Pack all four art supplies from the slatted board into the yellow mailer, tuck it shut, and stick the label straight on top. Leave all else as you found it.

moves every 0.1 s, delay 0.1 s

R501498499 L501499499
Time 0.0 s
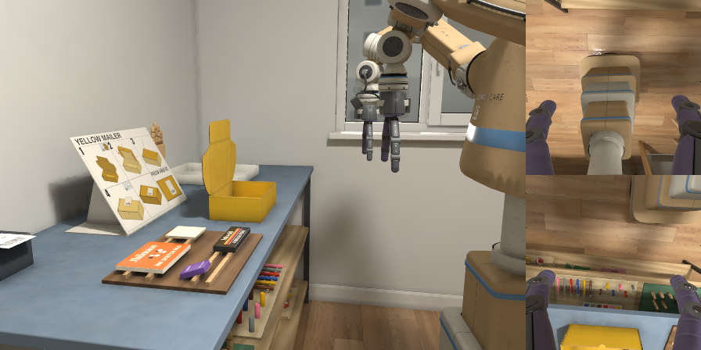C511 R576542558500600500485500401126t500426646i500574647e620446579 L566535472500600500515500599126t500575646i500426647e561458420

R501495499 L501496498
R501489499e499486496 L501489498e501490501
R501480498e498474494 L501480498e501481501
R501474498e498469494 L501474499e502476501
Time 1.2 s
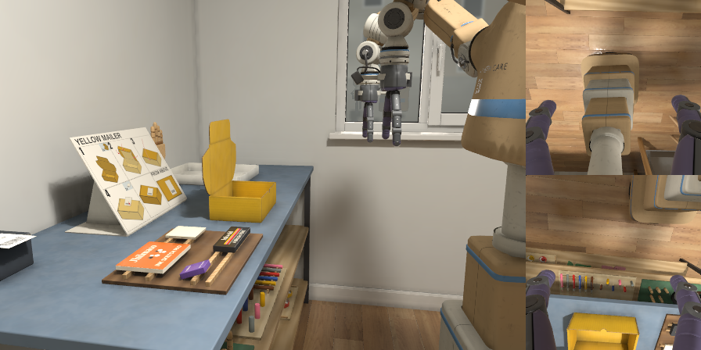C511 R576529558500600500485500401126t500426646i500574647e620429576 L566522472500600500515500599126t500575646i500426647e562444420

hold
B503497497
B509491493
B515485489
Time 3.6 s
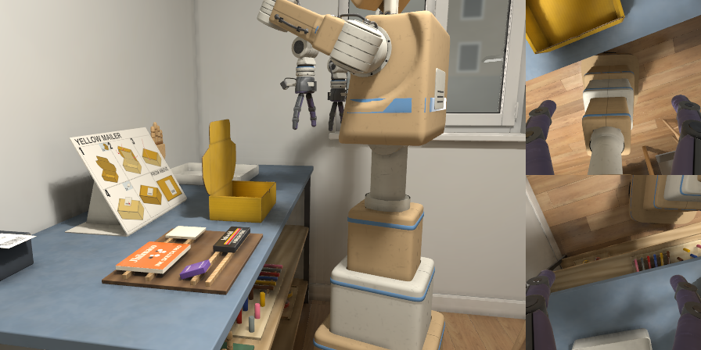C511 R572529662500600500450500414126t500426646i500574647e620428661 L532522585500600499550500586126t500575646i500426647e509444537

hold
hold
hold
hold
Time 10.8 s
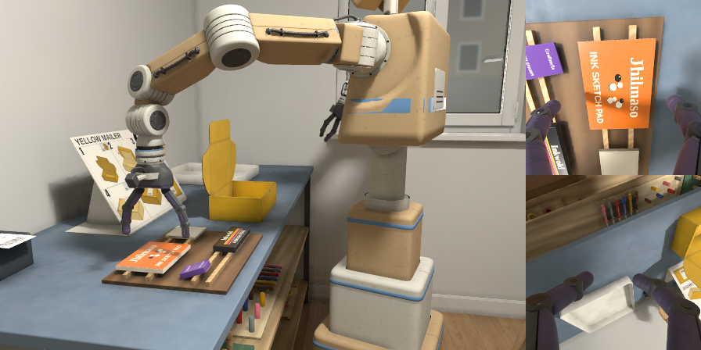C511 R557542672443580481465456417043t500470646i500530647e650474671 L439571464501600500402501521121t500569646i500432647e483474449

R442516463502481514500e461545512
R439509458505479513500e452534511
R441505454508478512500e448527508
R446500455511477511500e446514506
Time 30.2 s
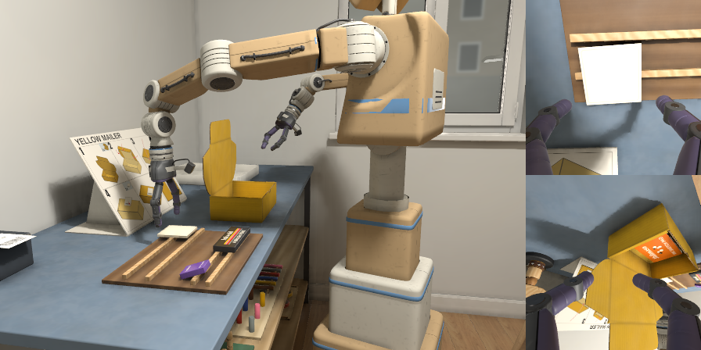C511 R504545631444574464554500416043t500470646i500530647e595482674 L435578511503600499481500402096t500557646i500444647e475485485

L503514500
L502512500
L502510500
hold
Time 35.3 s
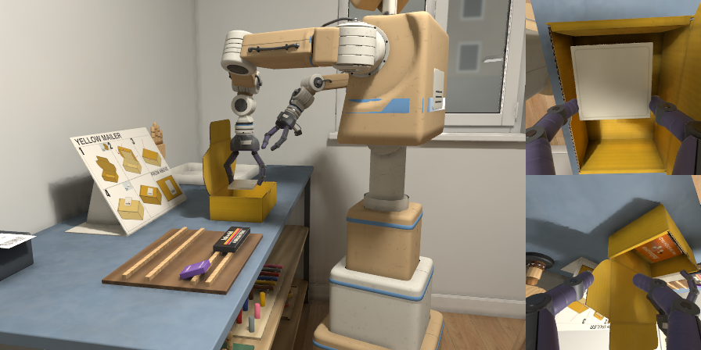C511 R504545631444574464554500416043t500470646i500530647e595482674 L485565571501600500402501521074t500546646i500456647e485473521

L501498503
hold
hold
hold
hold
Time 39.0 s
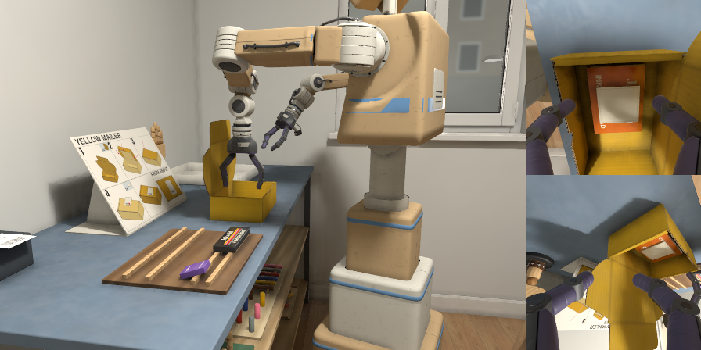C511 R504545631444574464554500416043t500470646i500530647e595482674 L481566558499600501402499521087t500552646i500448647e480472512

L488498438
L489498439
L490499439e497496444
L493501439499500498500e502498446
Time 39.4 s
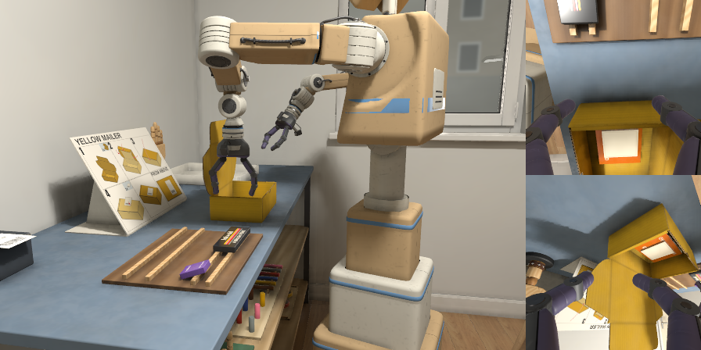C511 R504545631444574464554500416043t500470646i500530647e595482674 L476565532499600501402499521087t500552646i500448647e475471488

L497503439e506499446
L502506440499500498500
L506507444499500497500
L507507453
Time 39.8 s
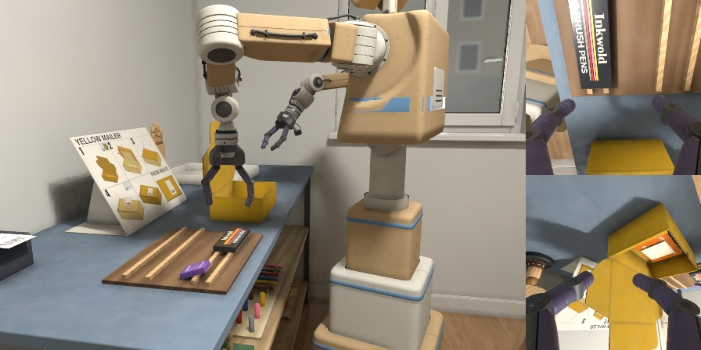C511 R504545631444574464554500416043t500470646i500530647e595482674 L476568505503600500402503521087t500552646i500448647e479471459

L506505462498499498500
L505504472
L504502482499500499500
L502500491
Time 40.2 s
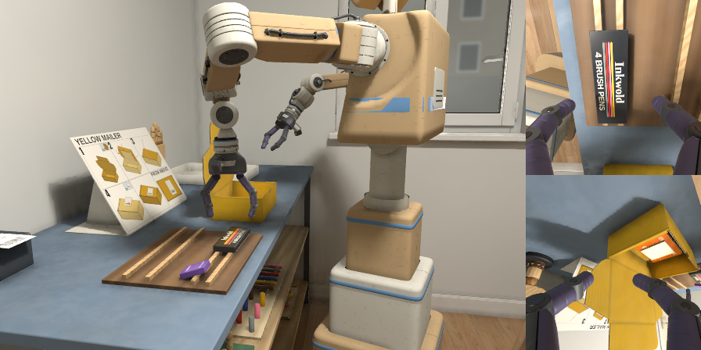C511 R504545631444575464554500416043t500470646i500530647e595482674 L478570492505600499402505521087t500552646i500448647e484473448

L501499497
hold
hold
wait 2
L502498502
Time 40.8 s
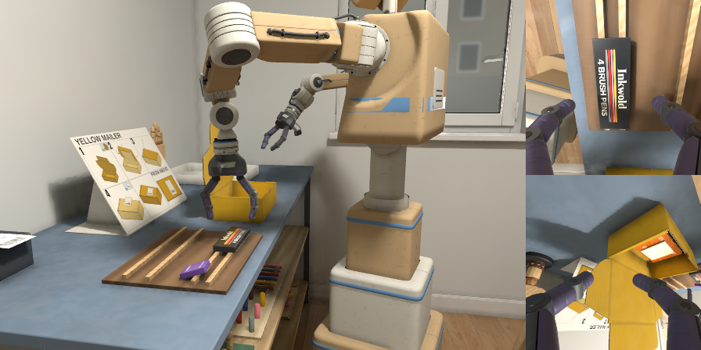C511 R504545631444575464554500416043t500470646i500530647e595482674 L478570492505600498402505521087t500552646i500448647e484473448

hold
hold
hold
L501503500t500495500i500510500
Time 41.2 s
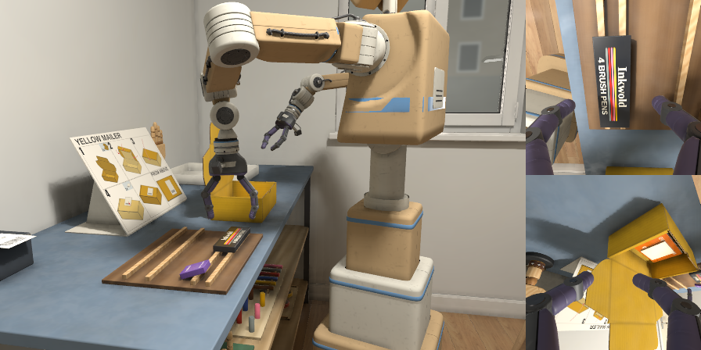C511 R504545631444575464554500416043t500470646i500530647e595482674 L478570492505600498402505521087t500552646i500448647e484473448

L502506500501500501500
L502508500i500505500
L502508499500500502500t500498500i500503500
L502508499500501502500
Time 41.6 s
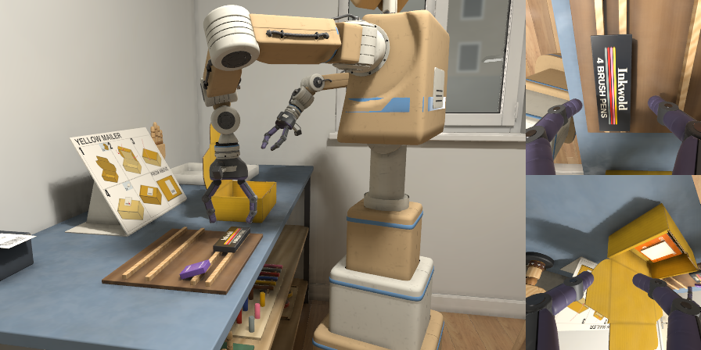C511 R504545631444575464554500416043t500470646i500530647e595482674 L478574492504600499402504521074t500547646i500456647e484475449

L502508500t500498500
L502508500501500502500t500497500
L502509500t500496500
L502511500t500498500i500506500
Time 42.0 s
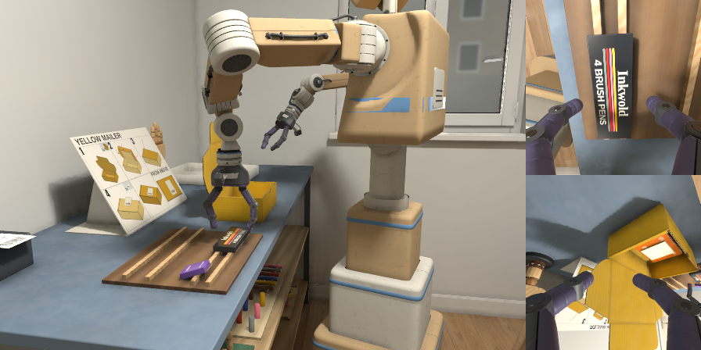C511 R504545631444575464554500416043t500470646i500530647e595482674 L478578492501600500402502521070t500544646i500457647e484477449

L501512500t500492499i500514498
L501513500t500499500i500499500
L501513500i500496500
L501508500
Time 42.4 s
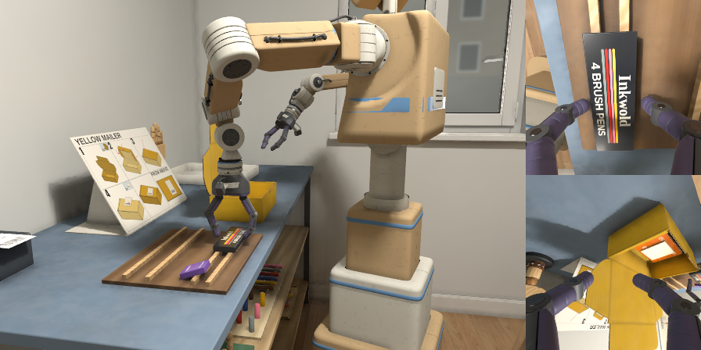C511 R504545631444575464554500416043t500470646i500530647e595482674 L478584492501600500402502521063t500541646i500461647e483480450

L501502499
hold
Li500499500
Lt500494500i500506500
Lt500488500i500512500
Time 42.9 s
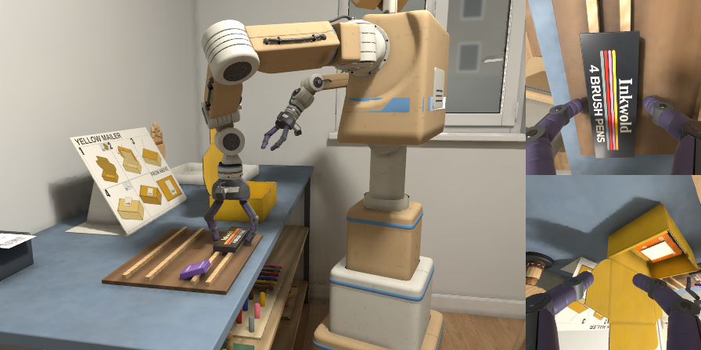C511 R504545631444575464554500416043t500470646i500530647e595482674 L478585492501600500402501521067t500542646i500459647e483480450

Lt500488500i500512500
Lt500496500i500503500
Lt500495498i500509498
Lt500487497i500520495
Lt500480494i500530490
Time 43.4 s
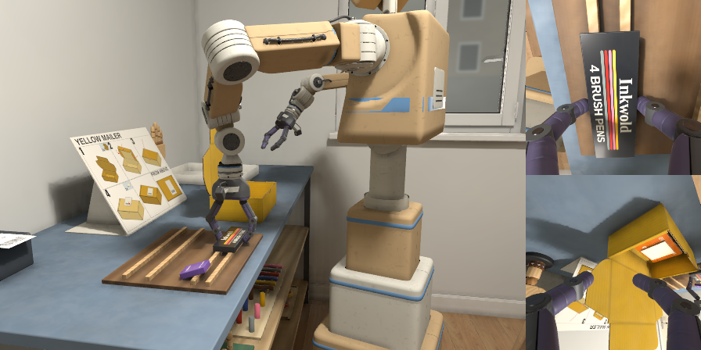C511 R504545631444575464554500416043t500470646i500530647e595482674 L478585492501600500402501521047t500532646i500468646e483480450

hold
L502497500t500479494i500530490
L501492500
L501486501
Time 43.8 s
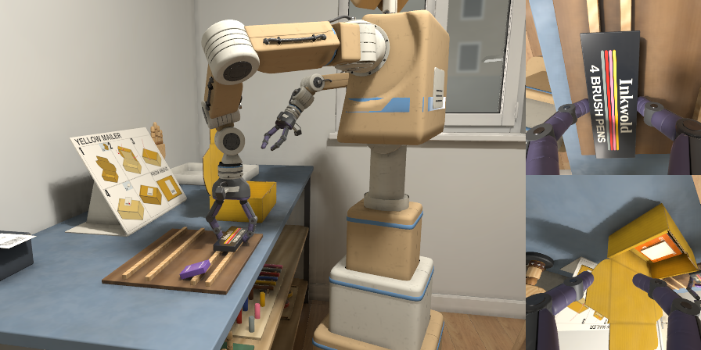C511 R504545631444575464554500416043t500470646i500530647e595482674 L478584492501600500402501521045t500531646i500469646e483480450

L501476503
L500468509e497483503
L498464522
L496465536
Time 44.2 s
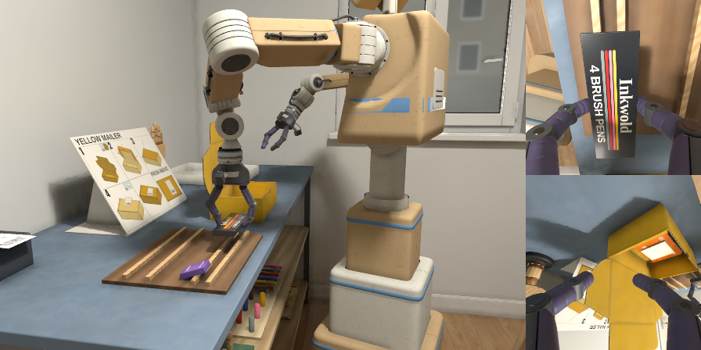C511 R504545631444575464554500416043t500470646i500530647e595482674 L478572496501600500402501521045t500531646i500469646e482474451

L495474549500500501500
L495486556
L498493561
L503496560
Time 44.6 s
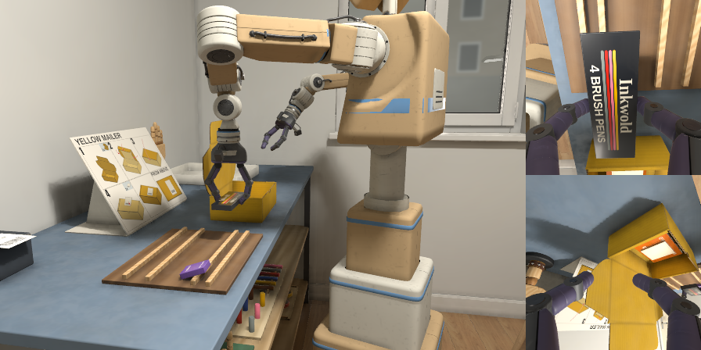C511 R504545631444575464554500416043t500470646i500530647e595482674 L475565519500600500402500521045t500531646i500469646e476470472

L508497559e497499561
L511498559e501499559
L512499558e506502558
L513499559e510505558
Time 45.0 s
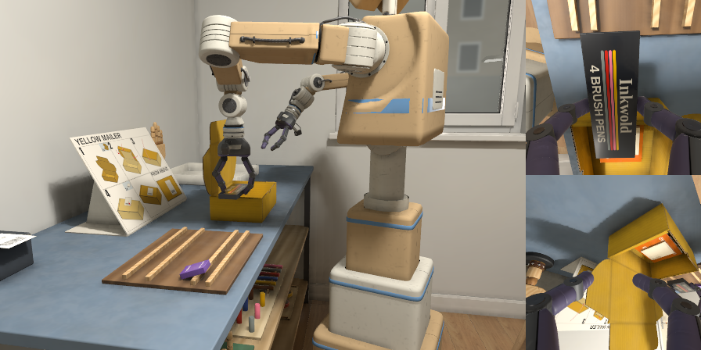C511 R504545631444575464554500416043t500470646i500530647e595482674 L479565544500600500402500521045t500531646i500469646e476471497

L512499556e514503555
L511500552
L509499543
L508498534
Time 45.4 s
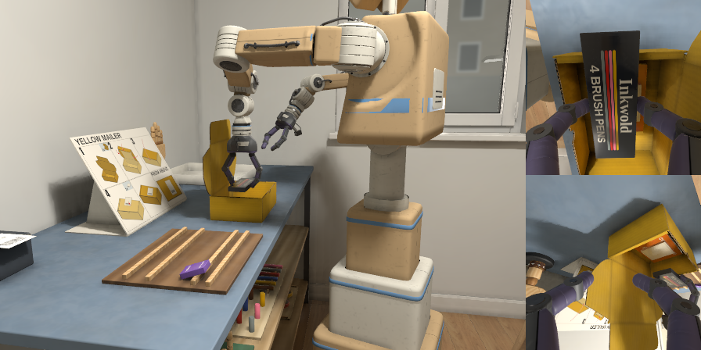C511 R504545631444574464554500416043t500470646i500530647e595482674 L483565566500600499402501521045t500531646i500469646e483472517

L506498523
L503499514
L502499506
hold
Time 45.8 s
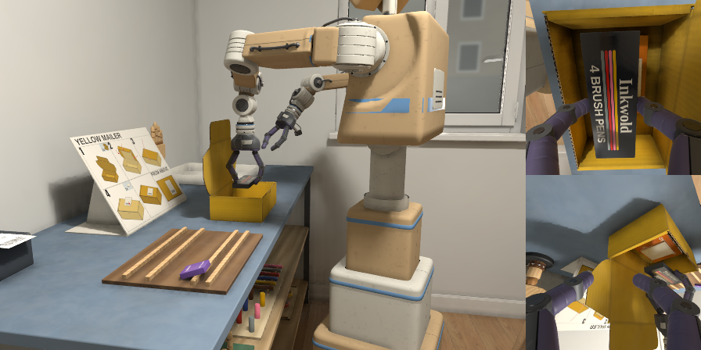C511 R504545631444574464554500416043t500470646i500530647e595482674 L485565573500600500402500521045t500531646i500469646e487473524

hold
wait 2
L500499498
L500499496
L500499496
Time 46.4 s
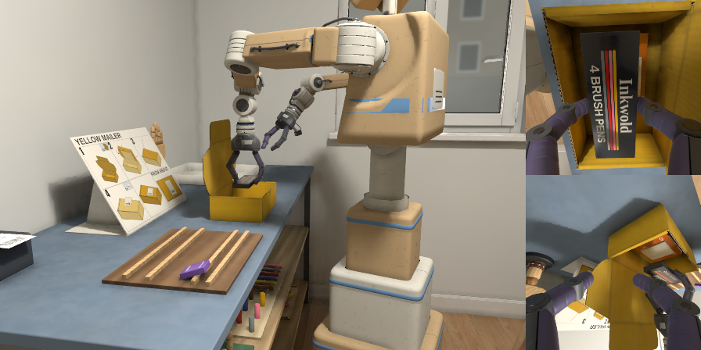C511 R504545631444574464554500416043t500470646i500530647e595482674 L485565573500600500402500521045t500531646i500469646e487473524

hold
hold
hold
L500510499
L498521499
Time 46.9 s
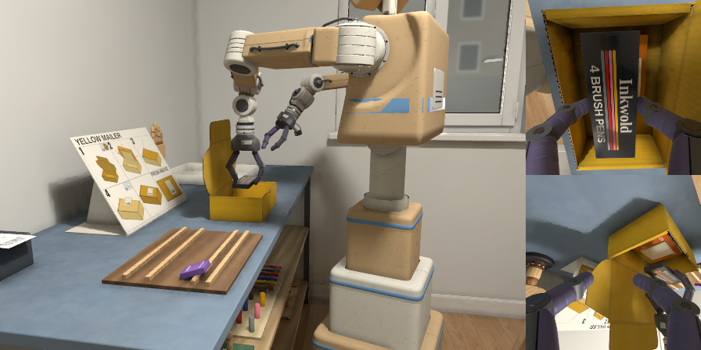C511 R504545631444574464554500416043t500470646i500530647e595482674 L484567573500600500402500521045t500531646i500469646e487474524

L496529499
L496531499
L497526499
L498517499
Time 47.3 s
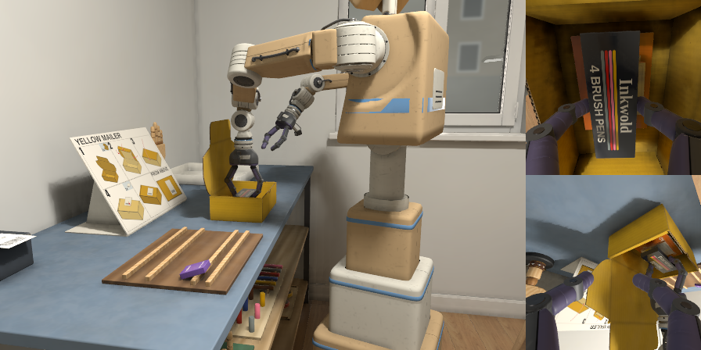C511 R504545631444574464554500416043t500470646i500530647e595482674 L483578573501600500402501521045t500531646i500469646e489480526

L499511499
L500508498
L501504498
hold
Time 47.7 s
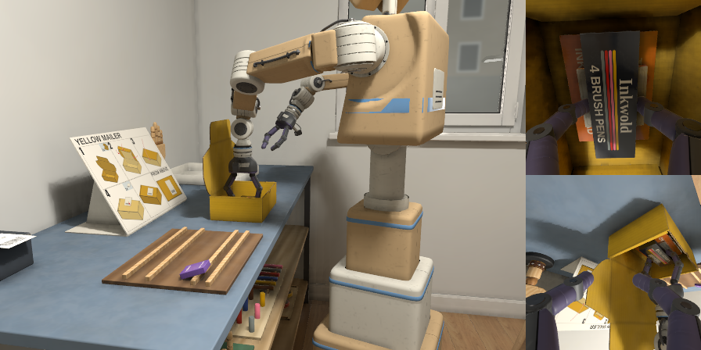C511 R504545631444574464554500416043t500470646i500530647e595482674 L482584573500600500402500521045t500531646i500469646e490485527

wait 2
Lt500489498i500515497
L501497498t500501500i500501500
L501496498t500502500i500498500
L501495498t500504500i500496500
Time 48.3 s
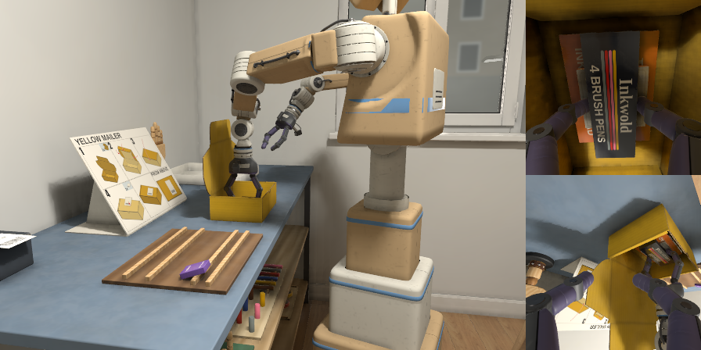C511 R504545631444574464554500416043t500470646i500530647e595482674 L482583573500600500402500521047t500532646i500468646e490485527

L502488498t500506500i500494500
L503478496t500506500i500494500
L504465492t500504500i500496500
L503458484t500501500
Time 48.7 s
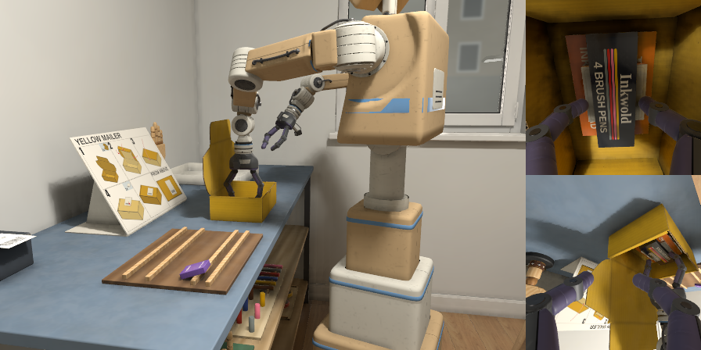C511 R504545631444574464554500416043t500470646i500530647e595482674 L483577573500600500402500521060t500539646i500462646e487479524

L498467466
L493480448e476483454
L489492438
L488496436
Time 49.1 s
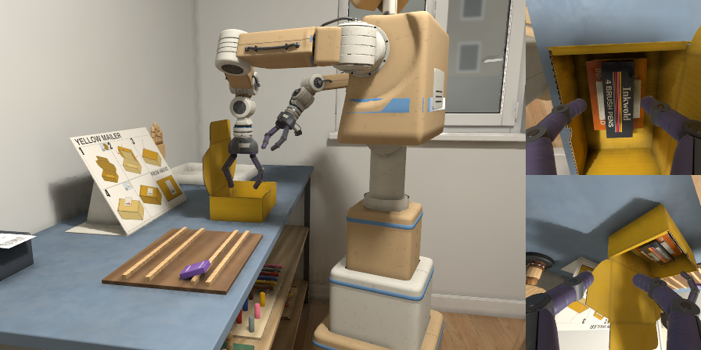C511 R504545631444574464554500416043t500470646i500530647e595482674 L482566561499600501402499521061t500539646i500461646e480473512

L488498434
L488498435
L488499437499499499500
L488500441498496499500
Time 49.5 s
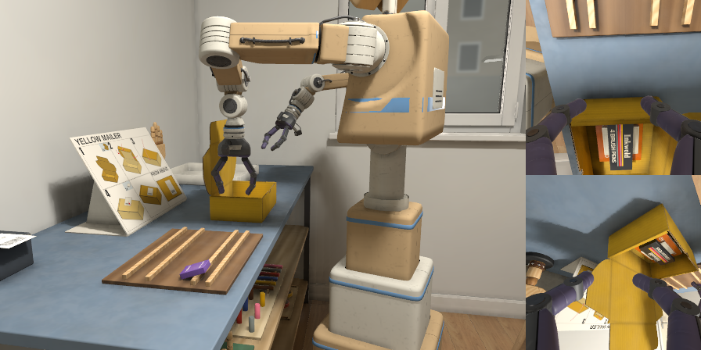C511 R504545631444574464554500416043t500470646i500530647e595482674 L476565531500600501402499521061t500539646i500461646e475471480

L488501447497486498500e505498460
L489502452495477497500
L489502456494472497500
L489503456493470497500
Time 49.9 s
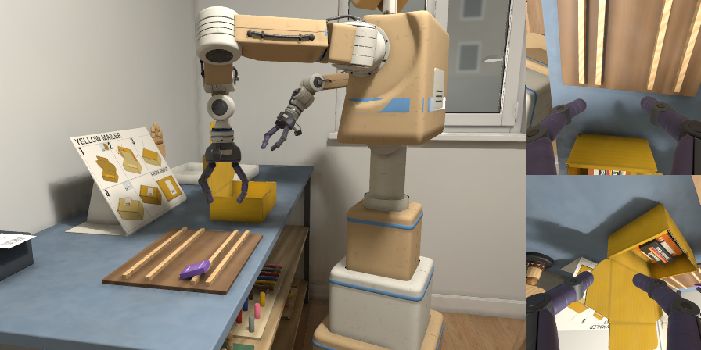C511 R504545631444574464554500416043t500470646i500530647e595482674 L471566510503600496400503498061t500539646i500461646e477471465

L490503457494471496500
L489504456494471496500
L489504455494471497500
L489503457493472497500
